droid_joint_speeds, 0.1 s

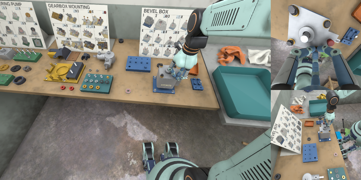R joints 0 1 107 0 61 106, 396 -2 141, 0 0 -100, -28 -96 0, 6, tips 0 -10 146, 10 7 146, -11 4 146. Torso joints 175. Camera 48 210 560, 53 0 -85, 0 -100 0

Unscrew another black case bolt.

[0.00, 0.01, -0.01, -0.01, 0.01, -0.91, 0.98, 0.000, 0.000, 0.000, 0.000, 0.000, 0.000, 0.000, 0.000, 0.000, 0.000]
